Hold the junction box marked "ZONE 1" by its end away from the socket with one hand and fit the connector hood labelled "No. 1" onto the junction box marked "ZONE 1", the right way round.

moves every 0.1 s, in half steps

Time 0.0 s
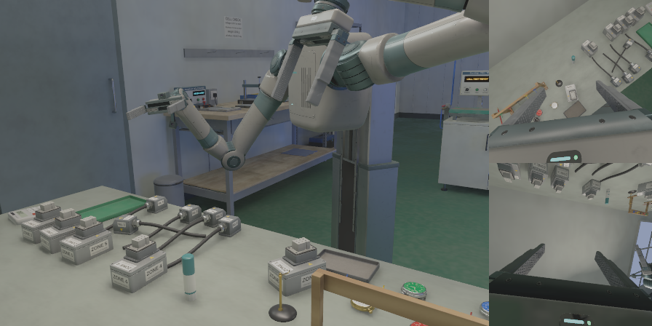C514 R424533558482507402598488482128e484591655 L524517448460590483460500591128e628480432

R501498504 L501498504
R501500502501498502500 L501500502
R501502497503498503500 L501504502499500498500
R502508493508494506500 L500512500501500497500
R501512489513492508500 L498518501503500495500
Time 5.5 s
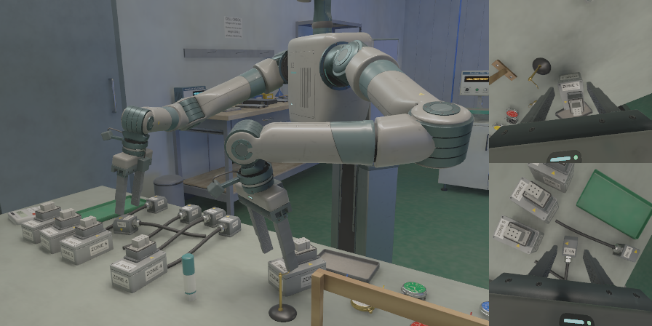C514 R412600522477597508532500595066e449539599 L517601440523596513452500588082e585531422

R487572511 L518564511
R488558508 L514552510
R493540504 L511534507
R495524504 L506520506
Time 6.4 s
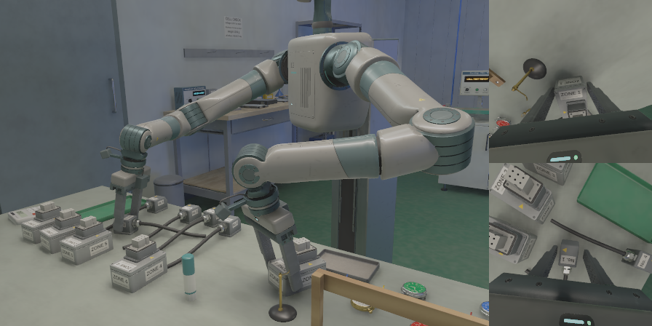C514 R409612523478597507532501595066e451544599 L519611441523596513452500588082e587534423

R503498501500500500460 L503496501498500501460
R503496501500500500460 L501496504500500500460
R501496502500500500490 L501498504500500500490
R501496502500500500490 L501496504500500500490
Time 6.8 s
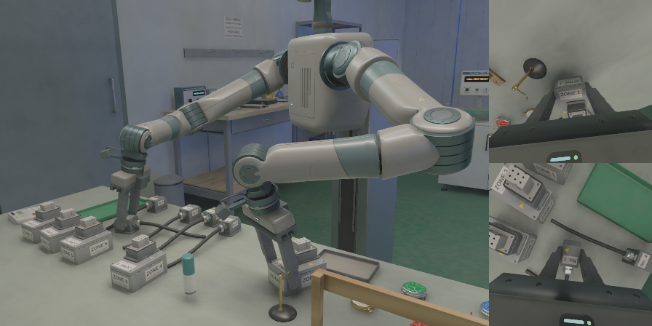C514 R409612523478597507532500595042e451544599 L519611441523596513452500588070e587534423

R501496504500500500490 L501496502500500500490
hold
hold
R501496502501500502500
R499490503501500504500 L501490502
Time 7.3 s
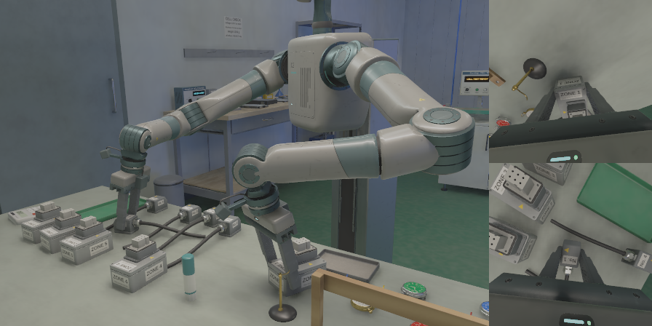C514 R409612523478597507532500595042e451544599 L519611441523596513452500588070e587534423

R497482503503500508500 L499482503
R487470506504500513500 L496470506500498500500
R477464512506500517500 L492462513500496500500
R461458517506500517500 L482456529500488500500
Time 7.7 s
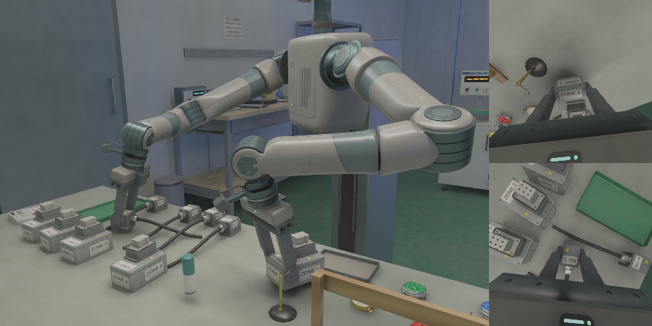C514 R406607524470595510532500595042e450541599 L518607442522597513451500587070e587533423

R450456521505500515500e493480498 L474458549501480497500
R443450524 L463466572501472497500
R444444523 L456476589501464497500
R461434517499496496500 L452486603500460500500
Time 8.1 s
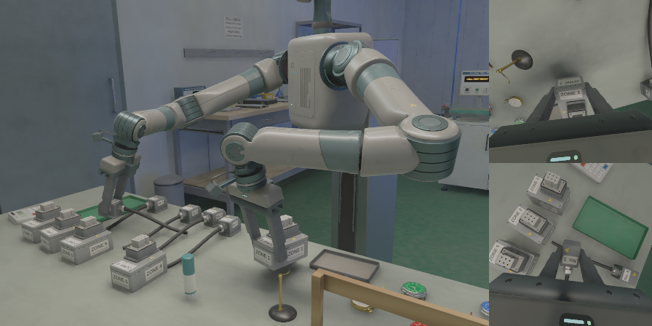C514 R396599527465593512532500595042e448537600 L511602454520597517435500576070e582537424

R486426509497490491500 L452492609500458500500
R521424499496482487500 L456498612500458500500
R552428491496474487500 L457502611502458499500
R578442482498466488500 L464508599502462499500
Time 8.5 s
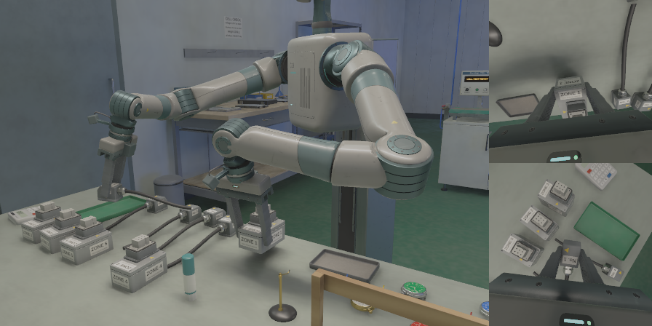C514 R398588527470595507523500597042e444531604 L504602471515597520420500560070e572546428

R598454477499460492500 L471514584502470499500
R607468474500456494500e501510508 L481522561502480499500
R614476474501454496500 L490528539502488499500
R613484472501454496500 L497528522
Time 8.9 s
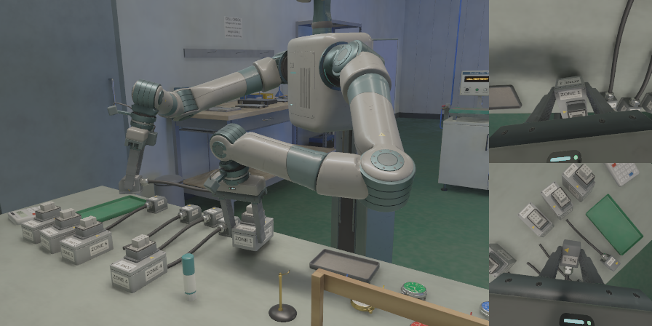C514 R418581521473596498494500600042e444531606 L499607483512597523411501546070e567553432

R615490472501452497500e499490496 L499526511
R615496472501452497500e498486494 L502518506
R615498472499452498500 L503512503
R616498474499454498500 L503504503
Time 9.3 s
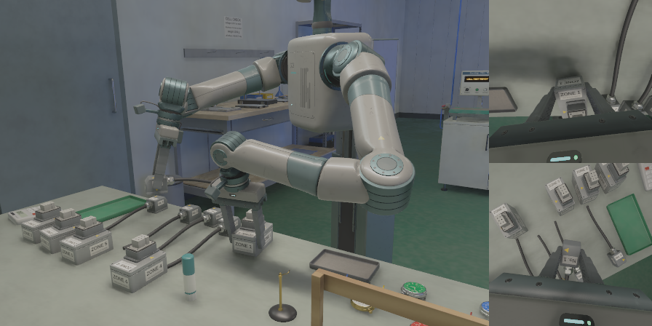C514 R438580516475596491465500594042e443530606 L499611484512596523411500546070e567556433

R616500474499454498500 L503500501500498500500
R615500472500454500500
R613502472501454497500
R613502472501454497500e518510465 L501498502
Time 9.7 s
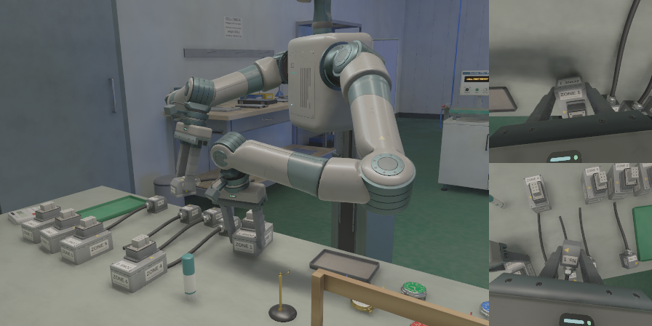C514 R458581511479597484441500580042e445530601 L499611484512596524411500545070e568556433

R612504475499454498500e521512461
R614504474500454500500e523514461
R612504475500454500500
R602502476500458500500
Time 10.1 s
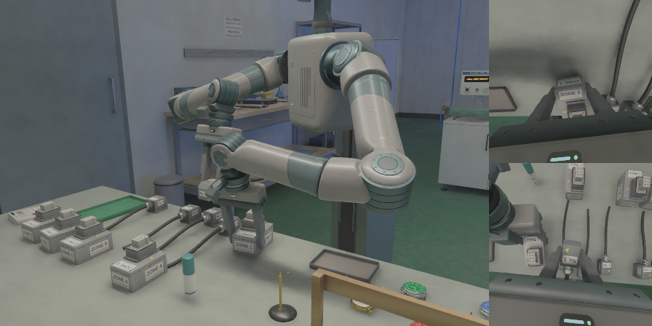C514 R477582506484597479420500561042e449532594 L499611484512596524411500546070e568555433

R588502481499464498500
R567500486499472498500
R548500492500480500500
R527498497500488500500
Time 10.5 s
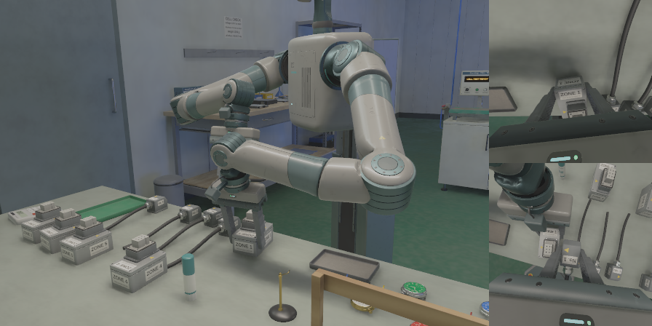C514 R488583503488597477412500548042e452532589 L499611484512596524411500546070e568555433

hold
hold
hold
R510498499
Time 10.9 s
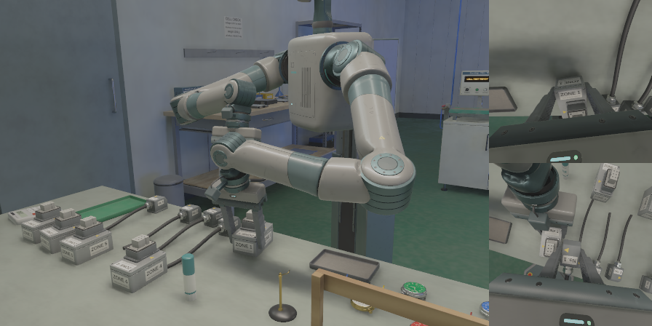C514 R489583503488597477411500545042e452532589 L499611484512596524411500546070e568555433

R520498495 L501498502498500501500
R536500488
R547502484
R554504480501498497500e529512461
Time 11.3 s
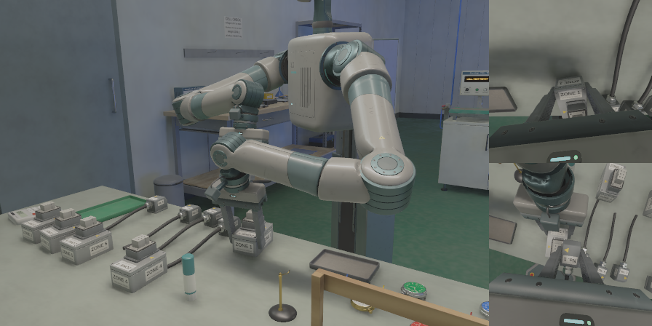C514 R495583500488597477411500545042e454533585 L499611484512596524411500546070e567555433

R554506480e530514463
R544508485e526516470
R530510490
R516508497
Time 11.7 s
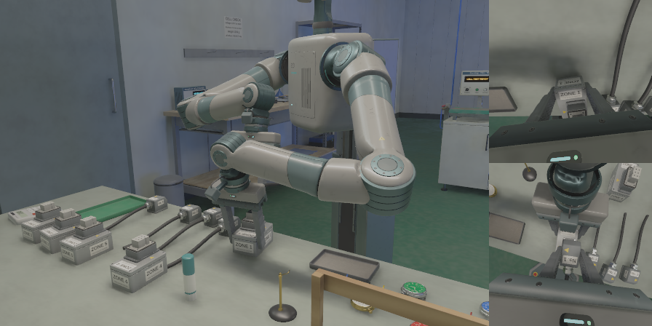C514 R502585497489597477411501545042e459535579 L499611484512596524411500546070e567556433

R508506499
hold
hold
hold
R503500503
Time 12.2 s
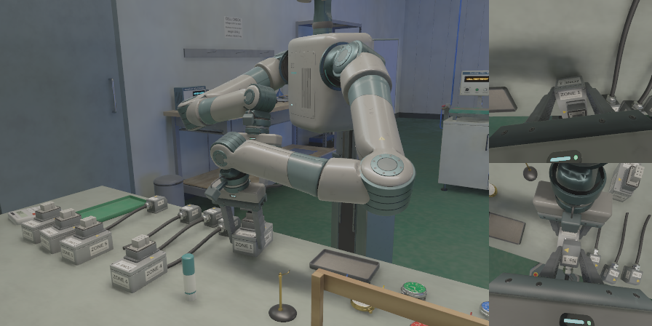C514 R503586497489597477411501545042e460536579 L499611484512596524411500546070e567556433

R503502501
R504506501
R504508501500498500500
R503510501
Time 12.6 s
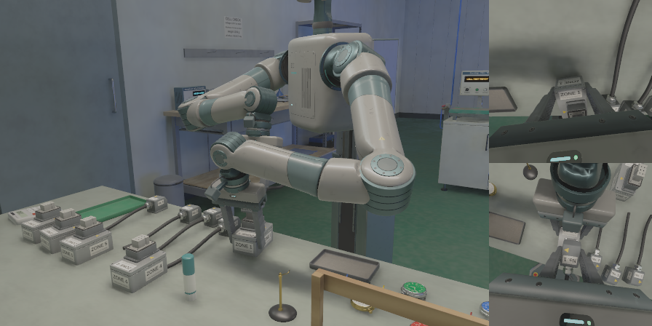C514 R503588496490597477410501544042e460536578 L499611484512596524411500546070e567556433

R501512502
R501512502
R501512502
R501508502
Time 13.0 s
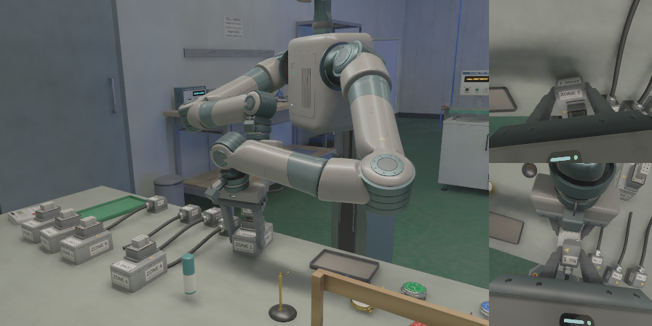C514 R503590496490597477410501544042e460538579 L499611484512596524411500546070e567556433

R501506504
hold
R503504503
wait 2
R503506503
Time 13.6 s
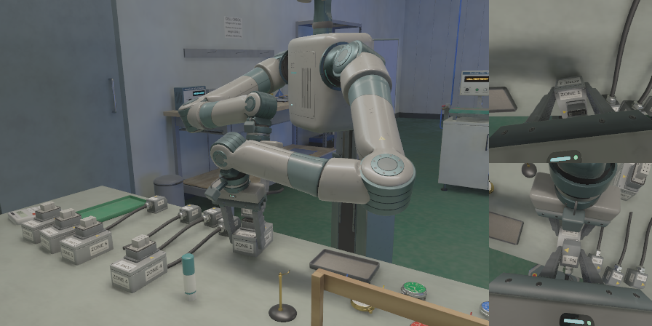C514 R503591496489597477410501544042e460538579 L499611484512596524411500546070e567556433

R503510503
R503516503
R503522503
R503524503
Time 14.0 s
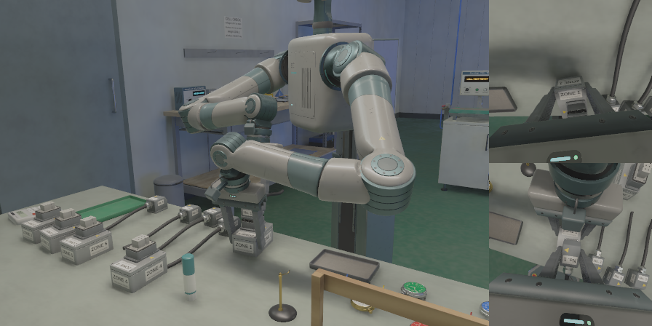C514 R503592496489597477410500544042e460538579 L499611484512596524411500546070e567556433

R503528503
R503530503
R503532503
hold
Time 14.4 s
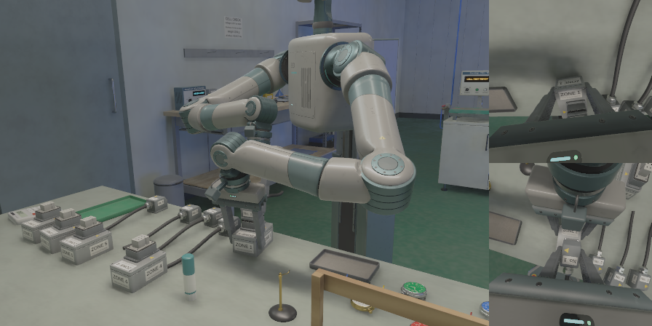C514 R503594496489597476410500544042e460539579 L499611484512596524411500546070e568556433

hold
hold
R501514504
R501508504
R503500503
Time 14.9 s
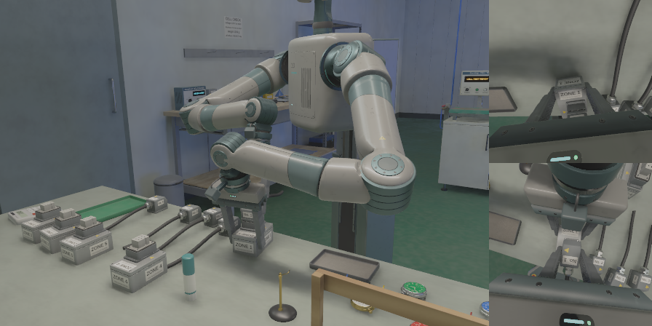C514 R503594496489597477410500544042e460539579 L499611484512596524411500546070e567556433

R504492505500500500500
R504486505
R504482505e502500499
Re502500499
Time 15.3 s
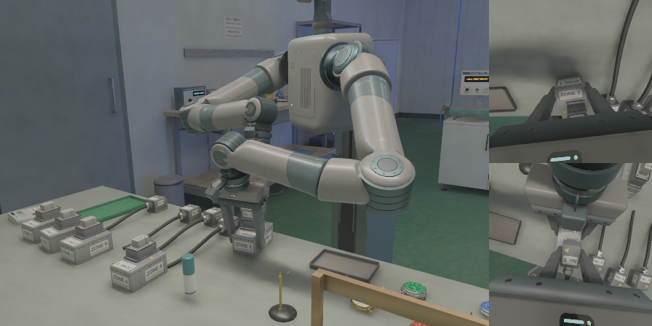C514 R503594496489597477410500544042e460539580 L499610484512596524411500546070e567556433

R503484503
hold
hold
R503490503
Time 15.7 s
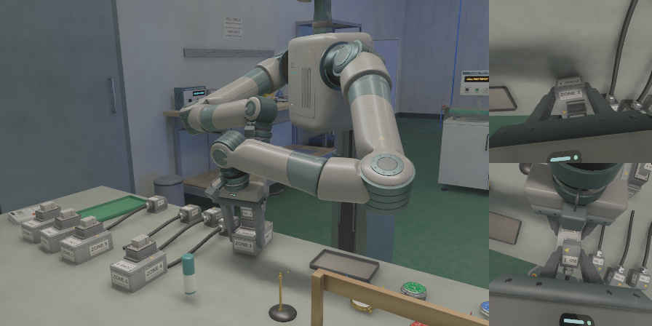C514 R503594496489597477410500544042e461540580 L499610485512596524411500546070e567555433

R503494503 L502504499
R503496503
R503498503500500500524
hold
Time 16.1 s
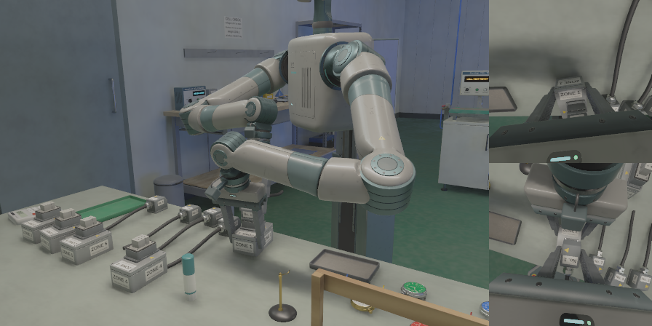C514 R503594496489597477410500544062e461540580 L499611484512596523411500546070e567556433

R503496503500500500500
hold
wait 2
R501496504
R502486506
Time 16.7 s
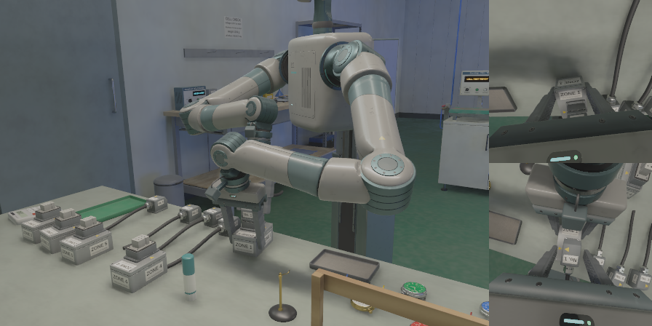C514 R504594497489597477410500544066e461540580 L499611484512596524411500546070e567556433

R503472509500500500506
R508452518
R512434530500500500509
R516422547e472438505
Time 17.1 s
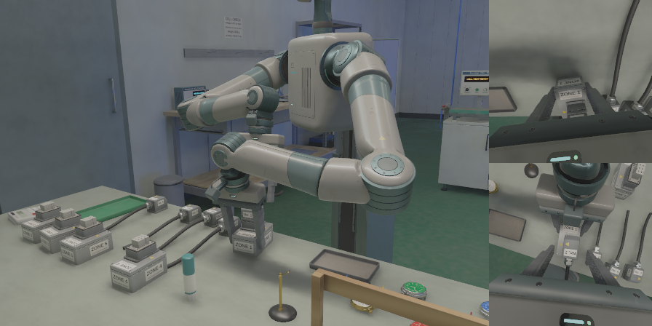C514 R505585500489597476410501544081e459536580 L499611484512596524411500546070e567556433

R519418563500500500509e463416510
R524422583e458400519 L501492502
R528432596e462406524 L500484500
R527444599e467428528 L501472496498502501500
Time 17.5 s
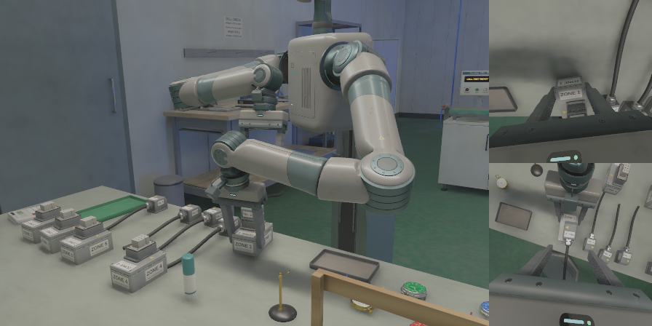C514 R509572514489596476410501544090e452520582 L499610484512597522411500546070e567556433

R524454589e473432526 L502460489502504499500
R519466569e481436519 L509456472502510499500
R514476548e487448513 L514456453502518499500
R510486528 L523464431502526499500
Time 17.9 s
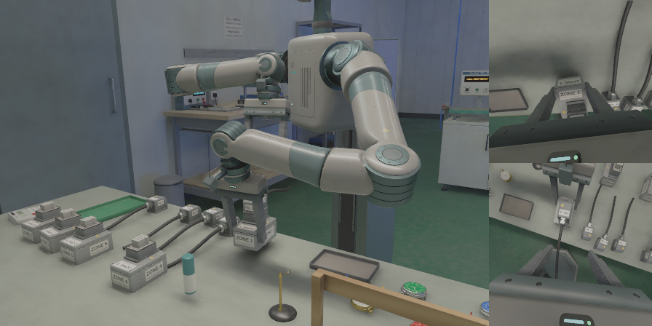C514 R512567524489596476410501544090e449509586 L500604479513597521414500551070e568551430

L531474416502532499500
L538482405502538499500
L543488401501540497500
L546494400501542497500
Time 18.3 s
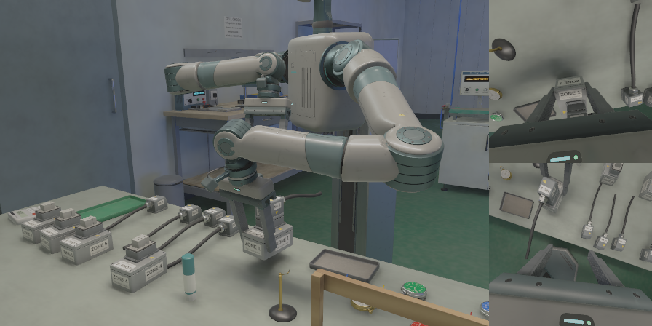C514 R512566526489597477410501544090e448508586 L507601461518597518429500571070e575542426

L548498404501540497500
L547504414502538499500
L541508427500532500500
L532512445499524498500
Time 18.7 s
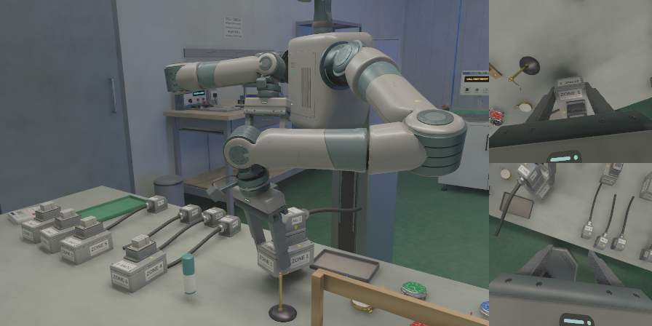C514 R512566526489597477410501544090e448508586 L514603447521597514445500584070e583534423

L526512464499516498500
L515510482501510497500
L509506495
L504502501
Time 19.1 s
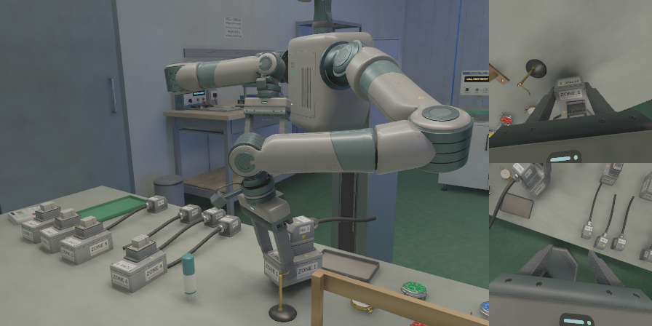C514 R512566526489597477410501544090e448508586 L517606442522597512452500588070e586533423

hold
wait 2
L501498504
L501504504
L501512504501500497500
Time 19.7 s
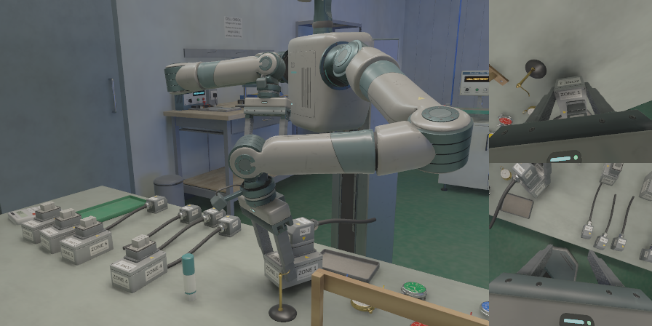C514 R512566526489597477410501544090e448508586 L517607442522597512452500588070e586533423

L503516501
L503514501
L501510502
hold
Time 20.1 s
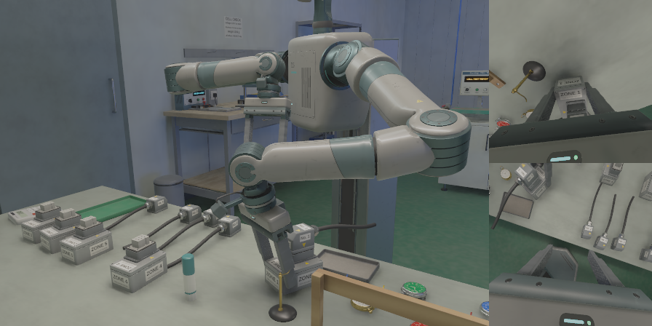C514 R512566526489597477410501544090e448508586 L517611441523597512452500588070e586535423

L501502504500500500513
hold
hold
hold
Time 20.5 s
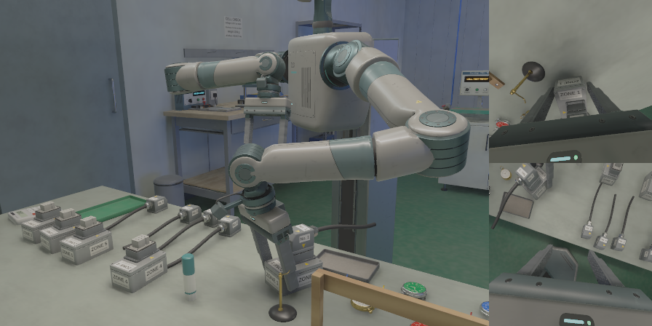C514 R512566526489597477410501544090e448508586 L517611442523597512452500588083e586535423

hold
hold
L499484503
L496468499
L488444496
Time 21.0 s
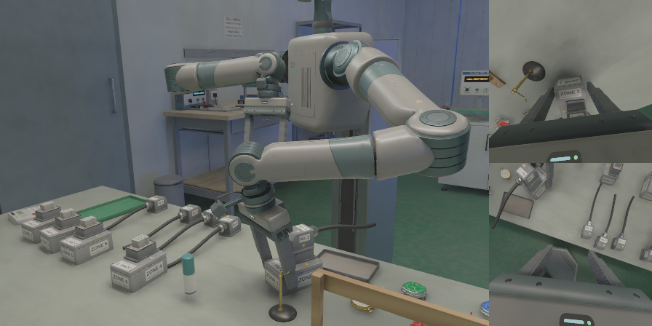C514 R512566526489597477410501544090e448508586 L517609442523597513452500588083e585534423

L485422492
L482400491
L482384491e475466489
L483386493e477456487
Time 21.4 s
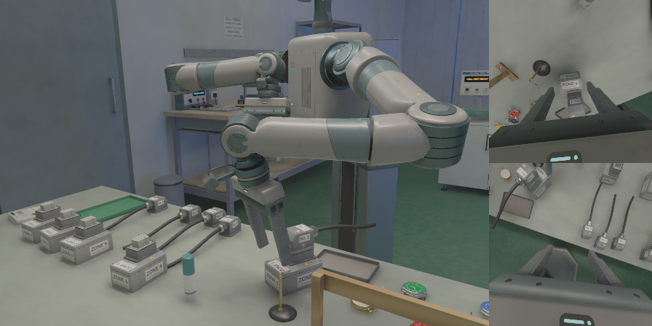C514 R512566526489597477410501544090e448508586 L513594440522597512452500588083e583530422

L488396496e477448487
L493422498e484460491
L496444499e487470494
L498468501
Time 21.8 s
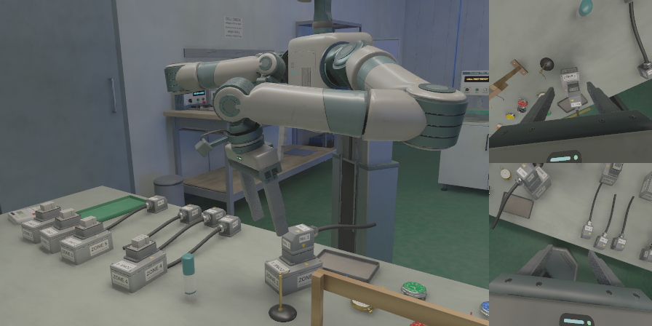C514 R512566526489597477410500544090e448508586 L511579439522597512452500588083e580522420

hold
hold
hold
hold
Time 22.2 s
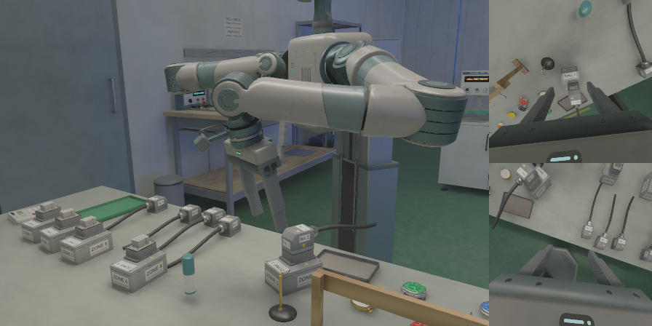C514 R512566526489597477410501544090e448508586 L511577439523597512452500588083e580521420

hold
hold
hold
hold
